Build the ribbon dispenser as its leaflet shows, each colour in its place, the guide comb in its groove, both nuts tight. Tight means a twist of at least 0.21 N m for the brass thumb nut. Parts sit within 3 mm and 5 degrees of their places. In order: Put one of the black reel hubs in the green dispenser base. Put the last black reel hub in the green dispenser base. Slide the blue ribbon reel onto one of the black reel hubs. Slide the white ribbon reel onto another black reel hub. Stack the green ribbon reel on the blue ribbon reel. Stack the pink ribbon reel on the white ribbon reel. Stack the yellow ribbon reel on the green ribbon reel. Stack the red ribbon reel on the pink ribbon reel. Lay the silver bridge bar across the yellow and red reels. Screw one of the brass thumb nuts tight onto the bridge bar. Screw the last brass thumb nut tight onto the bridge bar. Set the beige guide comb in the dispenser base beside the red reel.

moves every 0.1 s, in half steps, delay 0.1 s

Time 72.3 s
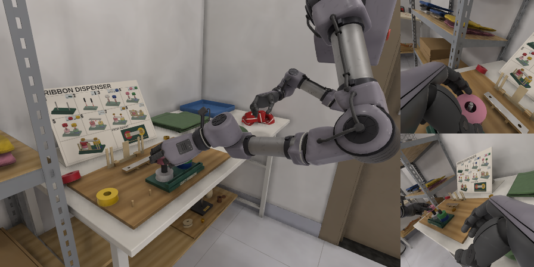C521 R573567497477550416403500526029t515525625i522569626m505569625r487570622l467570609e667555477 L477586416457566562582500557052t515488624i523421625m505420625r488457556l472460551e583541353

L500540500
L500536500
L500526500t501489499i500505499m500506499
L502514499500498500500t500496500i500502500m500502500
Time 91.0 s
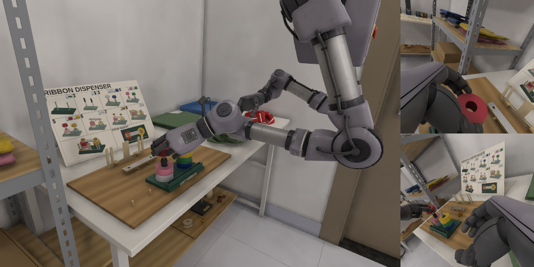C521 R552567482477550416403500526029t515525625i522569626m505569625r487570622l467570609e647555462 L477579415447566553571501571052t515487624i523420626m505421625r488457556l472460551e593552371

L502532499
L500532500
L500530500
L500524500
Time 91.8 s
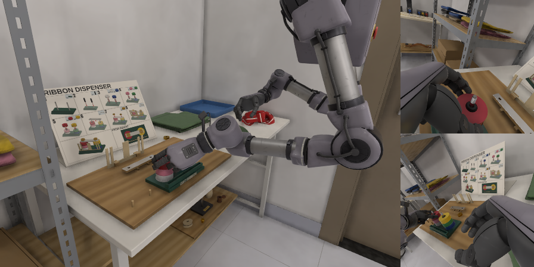C521 R552567482477550416403500526029t515525625i522569626m505569625r487570622l467570609e647555462 L477588416445566552569501572054t515489625i524419626m505420626r488457556l472460551e592552371

Lt501501500i500499500m500499500
Li500499500m500499500
Lt500505500i500495500m500495500
L500498500i501494500m500494500r500502505l500501504
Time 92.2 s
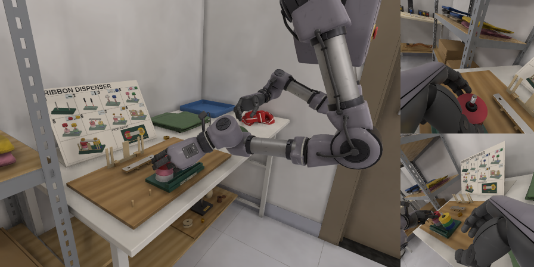C521 R552567482477550416403500526029t515525625i522569626m505569625r487570622l467570609e647555462 L477588416445566552569501572058t516490625i524417626m505417626r488457556l472460551e592552371

L500478500i500496500r500501505
L498454501499502498500r500501505l500501504
L487442505495512498500r500501505l500501504
L474446510489524498500t500499500m500502500r500502506l500501505
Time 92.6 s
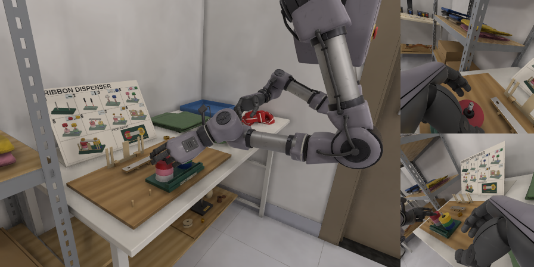C521 R552567482477550416403500526029t515525625i522569626m505569625r487570622l467570609e647555462 L476579416449568553574502568066t515494625i524413626m505413626r489459563l473462557e592552371

L466462511485532499500t500495500i500504500m500505500
L465482514483536500500t500492500i499507500m500508500l500501502
L466498513482536498500t500490500i499510500m500510500
L466504513484534498500t500491500i499506500m500506500
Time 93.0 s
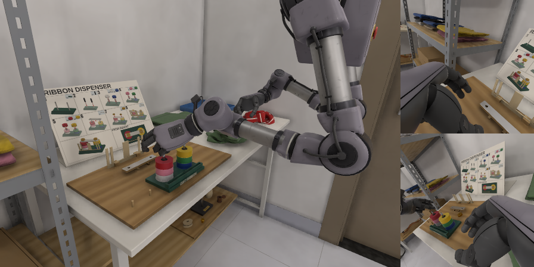C521 R552567482477550416403500526029t515525625i522569626m505569625r487570622l467570609e647555462 L470576419462574556587508548052t515487625i524420626m505421626r489460566l473463560e579553362

L466508513484534498500t500497500i500505500m500505500
L466508513482536498500t500497500i500504500
L468508512482536498500m500503499r500500499l500500499
L469508514484536498500t500500499m500501500r500499500
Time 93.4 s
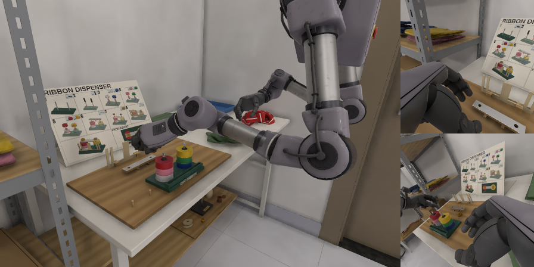C521 R552567482477550416403500526029t515525625i522569626m505569625r487570622l467570609e647555462 L463579422480582553597511519041t515482625i523426626m505426625r489460566l473463559e565552355

L469508514484534498500t500499500
L467508515485534499500m500499500
L467508515484536498500
L467508515484536498500r500501500
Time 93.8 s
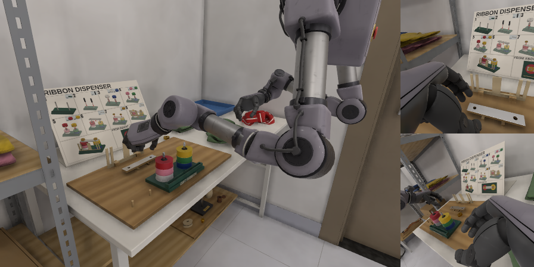C521 R552567482477550416403500526029t515525625i522569626m505569625r487570622l467570609e647555462 L457580425493588548599511496040t515481625i523426626m505426625r489459566l473463559e552550352

L467508515482536498500
L467508515482536498500
L467508515484536498500
L465510516484536498500
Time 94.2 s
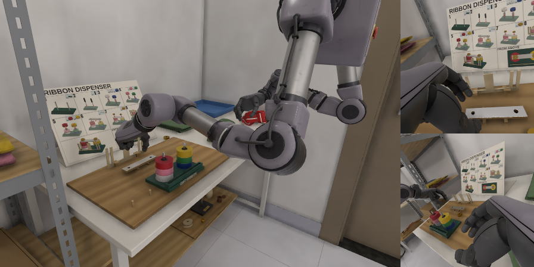C521 R552567482477550416403500526029t515525625i522569626m505569625r487570622l467570609e647555462 L451583428506593537595507468040t515481625i523426626m505425625r489460566l473463559e538549356

L468510517483534500500
L470510516485532499500
L475508514487526499500
L480504510491520499500
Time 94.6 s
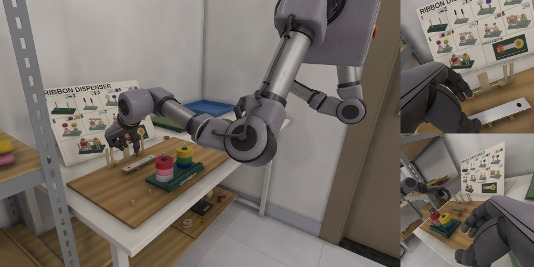C521 R552567482477550416403500526029t515525625i522569626m505569625r487570622l467570609e647555462 L445585430513596524585501447040t515481625i523426626m505425625r489460566l473463559e528549364

hold
hold
L500502500498500501500
hold
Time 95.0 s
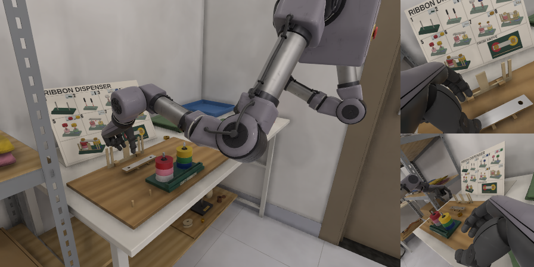C521 R552567482477550416403500526029t515525625i522569626m505569625r487570622l467570609e647555462 L443585431515597521582500443040t515481625i523426626m505425625r489460566l473463559e526549366

L498500501500500500500
hold
hold
L508512510
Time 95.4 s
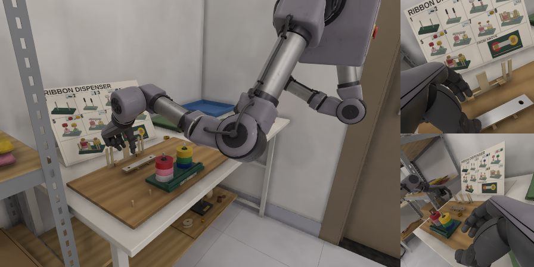C521 R552567482477550416403500526029t515525625i522569626m505569625r487570622l467570609e647555462 L443585431515597521582500443040t515481625i523426626m505425625r489460566l473463559e526549367

L518528523
L526544535
L530552540
L525552536
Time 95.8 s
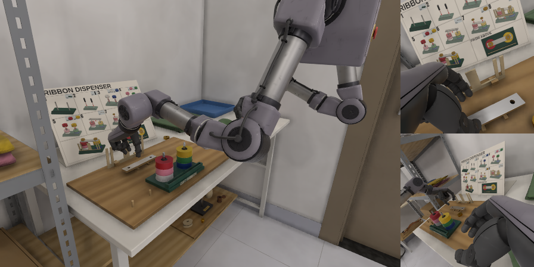C521 R552567482477550416403500526029t515525625i522569626m505569625r487570622l467570609e647555462 L448593437515597521582500443040t515481625i523426626m505425625r489460566l473463559e532554374

L518548525t500498500i500503500m500502500
L510540513t500494500i499506500m500505500
L505532507
L501516504t500495500i499506500m500505500
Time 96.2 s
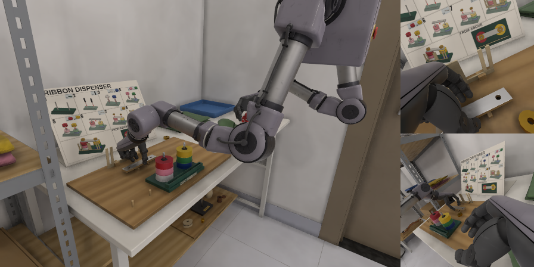C521 R552567482477550416403500526029t515525625i522569626m505569625r487570622l467570609e647555462 L451602441515597521582500443031t515476625i522431626m505429625r489460566l473463559e536556380

Lt500495500i499506500m500505500
Lt500495500i499506500m500505500
Lt500498500i499507500m500505500
Lt500500499i500502499m500505500
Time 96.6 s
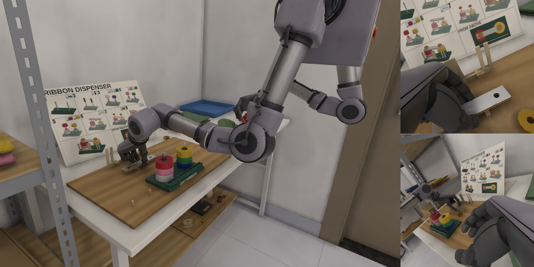C521 R552567482477550416403500526029t515525625i522569626m505569625r487570622l467570609e647555462 L451603441515597521582500443023t515474625i522436626m505435625r489460566l473463559e536556381

Lt500496499i500504499m500501500
Lt501488497i500505498m500501499r500500498l500500499
Lt501483496i499508498m500503498r500500497l500500497
L500496500t501482495i499509497m500506497r500500497
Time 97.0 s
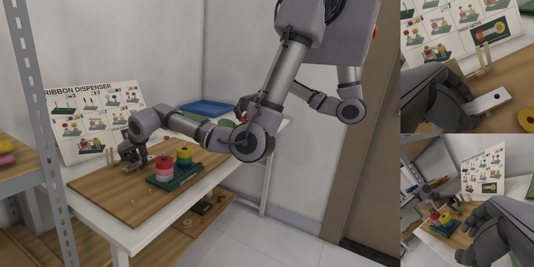C521 R552567482477550416403500526029t515525625i522569626m505569625r487570622l467570609e647555462 L451603441515597521582500443022t515473624i522437626m505435625r489460565l473463558e536556381

L502476499t502484496r500500497
L507456497r500500497l500500498
L529442487r500500497l500500498
L555436476
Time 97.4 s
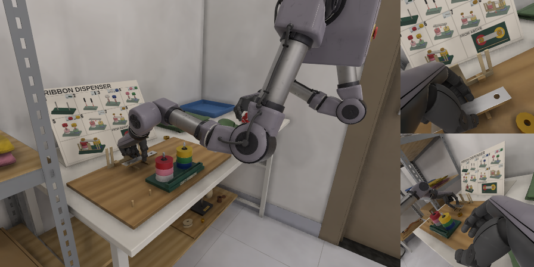C521 R552567482477550416403500526029t515525625i522569626m505569625r487570622l467570609e647555462 L455593439514597521582501443021t515473624i522437626m505436625r489460560l473463555e537556377

L576434468r500499497l500499498
L579434467
L578436468
L576438468r500499498l500499498
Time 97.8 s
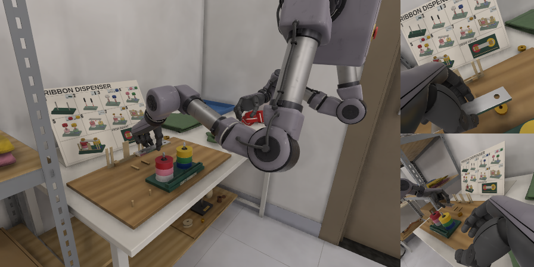C521 R552567482477550416403500526029t515525625i522569626m505569625r487570622l467570609e647555463 L471579433514597521582501443021t515473624i522437626m505436625r488459558l473462553e546553361

L578444468
L572460470
L547494482t503484496r500499499l500499499
L521524494
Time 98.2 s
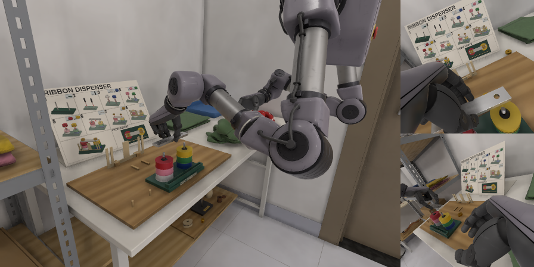C521 R552567481477550416403500526029t515525625i522569626m505569625r487570622l467570609e647555463 L483573427514597521582500443021t515473624i522437626m505436625r488458556l472461551e551545345

L505526502
hold
hold
hold
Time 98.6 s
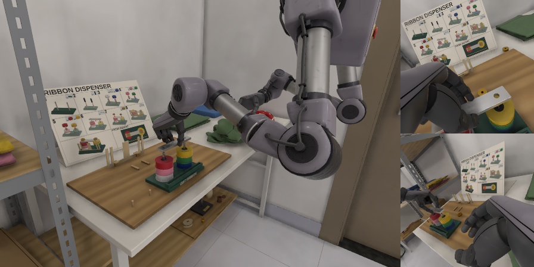C521 R552567482477550416403500526029t515525625i522569626m505569625r487570622l467570609e647555462 L484577427515597521582500443021t515472624i522437626m505436625r488458556l472460551e554547347

L499504498
L499508496501498497500
L500508496
L501508497
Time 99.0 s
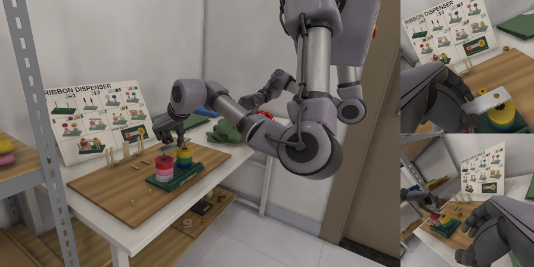C521 R552567482477550416403500526029t515525625i522569626m505569625r487570622l467570609e647555462 L484578427515596522583500444021t515472624i522437626m505436625r488458556l472460551e554546346

L500514500
L501518502
L501512502
hold
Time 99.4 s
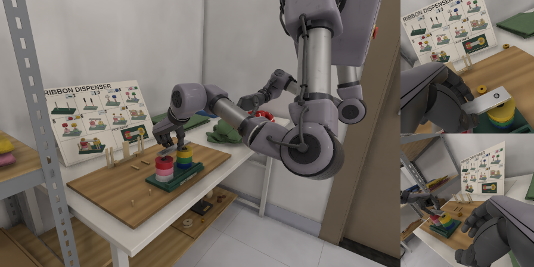C521 R552567482477550416403500526029t515525625i522569626m505569625r487570622l467570609e647555462 L484581427516596522583499444021t515472624i522437626m505436625r488458556l472460551e556547347

hold
hold
L500506500
L500512500
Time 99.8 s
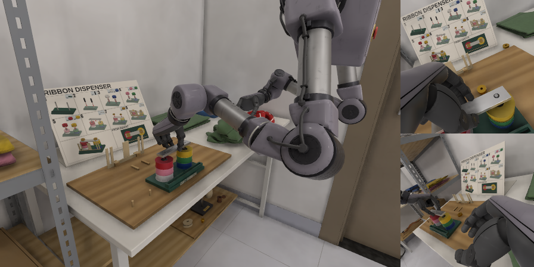C521 R552567482477550416403500526029t515525625i522569626m505569625r487570622l467570609e647555462 L484581427515596522583500444021t515472624i522437626m505436625r488458556l472460551e556548348

L500516500
L499514498t501488497i499507498m500504499
L499508498499500503500t500496499i500502499m500501499
L501506497497500503500t500501500i500499500m500499500
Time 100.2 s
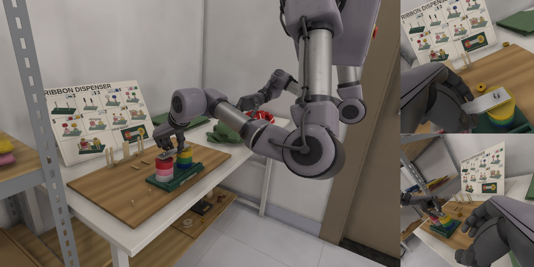C521 R552567482477550416403500526029t515525625i522569626m505569625r487570622l467570609e647555462 L484584427515597522583500444022t515473625i522436626m505435625r488458556l472460551e558548349

hold
Lt500501500m500499500
L500498500t500501500i500499500
Lt500503500i500497500m500497500
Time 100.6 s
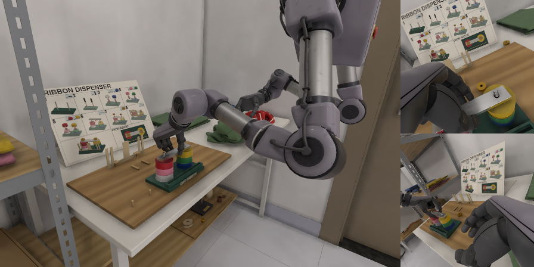C521 R552567482477550416403500526029t515525625i522569626m505569625r487570622l467570609e647555462 L484584427514597521583500444025t515474625i522434626m505434625r488458556l472460551e559549350

Lt500506500i501491500m500494500r500501503l500501502
L500490500m500493501r500501505l501502505
L500468500t500503500i500495500r500501506l501502506
L500452500m500498500r500501506l500501505
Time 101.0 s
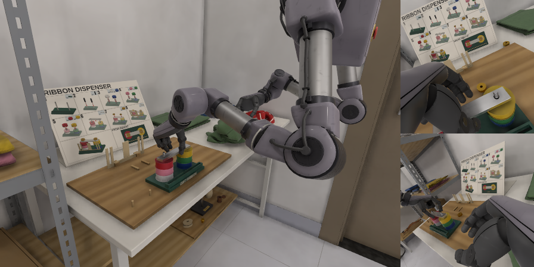C521 R552567482477550416403500526029t515525625i522569626m505569625r487570622l467570609e647555462 L484580427514597521583500444038t515480625i523426626m505427626r489459561l473462556e557548349

L500448500r500501505l500500504
L500460500
L500480500
Lr500500501
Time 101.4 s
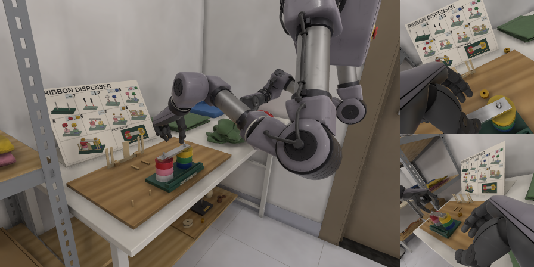C521 R552567482477550416403500526029t515525625i522569626m505569625r487570622l467570609e647555462 L484573427514597521583500444039t515480625i523426626m505427625r489460565l473462559e552545344

hold
hold
B500497500
B501488500
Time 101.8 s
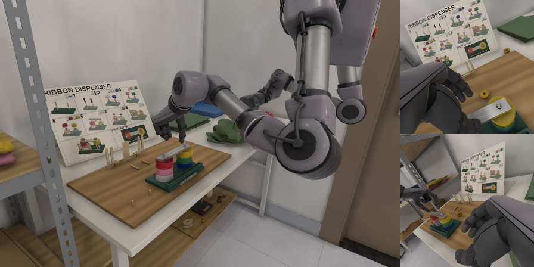C521 R552567482477550416403500526029t515525625i522569626m505569625r487570622l467570609e647555463 L484573427514597521583500444039t515480625i523426626m505427625r489460566l473462559e552545344

B502474500
B504461500
B505451500
B506443500
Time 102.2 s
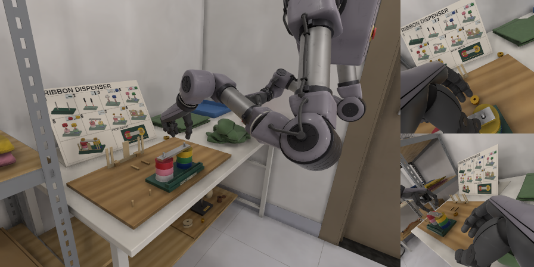C521 R559567495477550416403500526029t515525625i522569626m505569625r487570622l467570609e654555475 L491573440514597521583500444039t515480625i523426626m505427625r489460566l473462559e559545357

B506438501
B506439501
B506443500
B505450500
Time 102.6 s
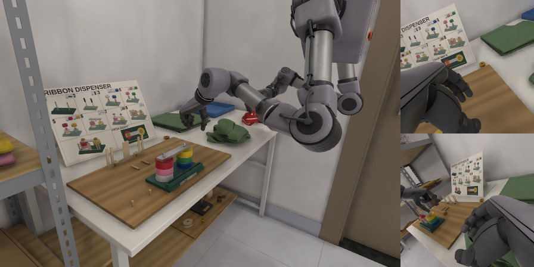C521 R574567521477550416403500526029t515525625i522569626m505569625r487570622l467570609e667555499 L506573466514597521583500444039t515480625i523426626m505427625r489460566l473462559e572545380

B504461500
B502472500
B501486500
hold
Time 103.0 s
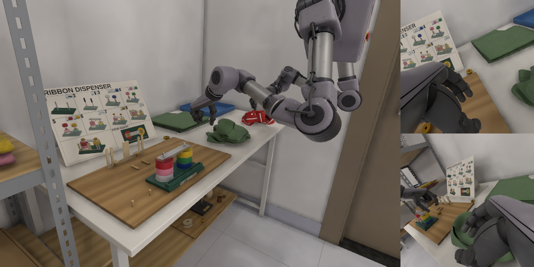C521 R579567530478550416403500526029t515525625i522569626m505569625r487570622l467570609e674555510 L511573475514597521583500444039t515480625i523426626m505427625r489460566l473462559e579545391

hold
hold
hold
hold
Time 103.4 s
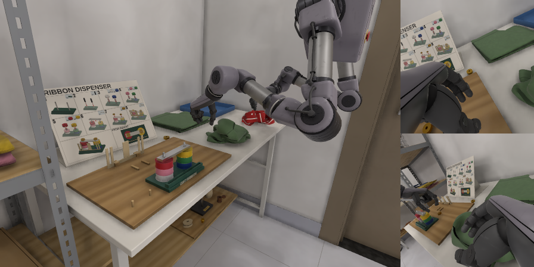C521 R579567528477550416403500526029t515525625i522569626m505569625r487570622l467570609e673555509 L511573474514597521583500444039t515480625i523426626m505427625r489460566l473462559e578545391

hold
L484506513498496501500
L467514530498490501500t500502500i500498499m500497500
L449522550497482499500
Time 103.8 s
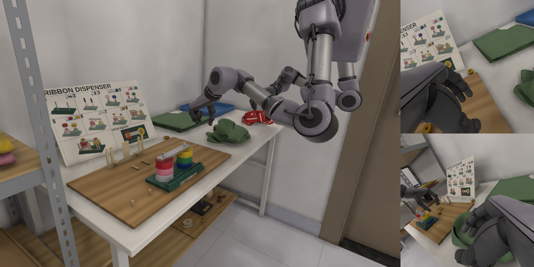C521 R579567528477550416403500526029t515525625i522569626m505569625r487570622l467570609e673555509 L507574476513597521585500447039t515480625i523426626m505426625r489460566l473462559e580551400

L438526556496476500500m500498500
L439526558494470500500i500499500
L446524553492466501500
L453522546491464499500
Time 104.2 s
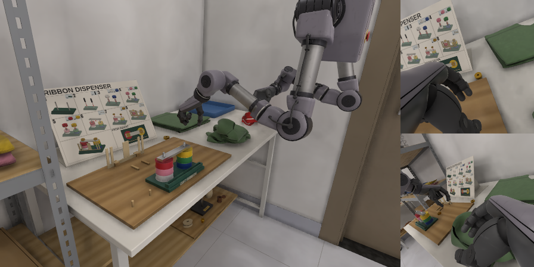C521 R579567529477550416403500526029t515525625i522569626m505569625r487570622l467570609e673555509 L494580488510598520594497465043t515482625i523424625m505424625r489460566l473462559e579561433

L461518537491464499500
L465514531492464501500
L467514532492464501500
L470514529490462502500
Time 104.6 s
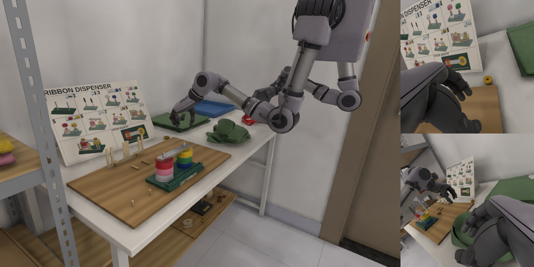C521 R579567528477550416403500526029t515525625i522569626m505569625r487570622l467570609e673555509 L486584496506599516600495494043t515482625i523424625m505424625r489460566l473462559e578560452

L471512526490462502500
L474512523492464501500
L474512523492464501500
L476510522492464501500
